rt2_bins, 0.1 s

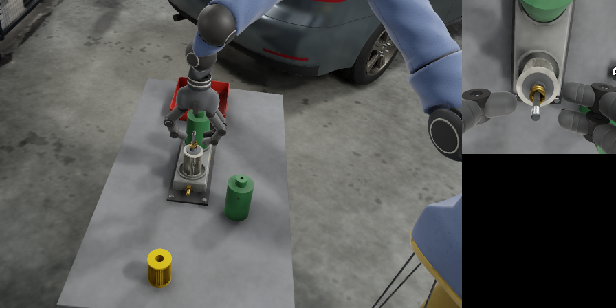R 580 -628 168, 1 0 -100, -90 43 -1, 41, tips 0 -33 158, 15 31 160, -15 31 160. Base. Camera 926 240 928, -36 -67 -65, -91 39 10

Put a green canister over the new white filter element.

0 128 128 134 128 128 128 173 128 126 131 128 133 133 128 133 133 128 128 128
